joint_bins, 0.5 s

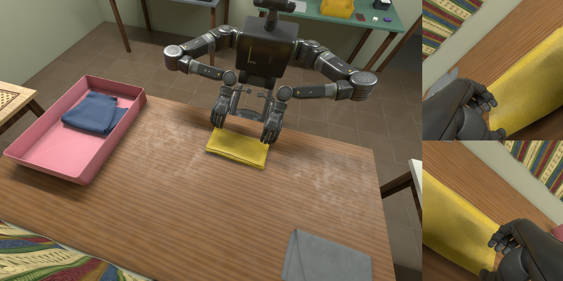R joints 98 39 -96 128 39 -87 94, 485 -105 66, 16 -1 -99, 99 -4 16, 38, tips 15 20 124, 21 73 125, 4 73 125, -13 74 122, -28 76 109. L joints 108 43 -108 125 41 -70 89, 504 117 65, 15 -1 -99, -98 10 -15, 38, tips 15 -21 124, 21 -73 125, 4 -73 126, -13 -74 122, -27 -76 109. Torso joints 186. Base. Camera 1145 28 870, -55 -16 -82, -30 95 2

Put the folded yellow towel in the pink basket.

124 126 124 134 117 122 135 102 128 128 128 128 128 128 128 128 128 128 128 128 128 128 128 128 128 122 135 117 125 137 99 128 128 128 128 128 128 128 128 128 128 128 128 128 128 128 128 128 128 128
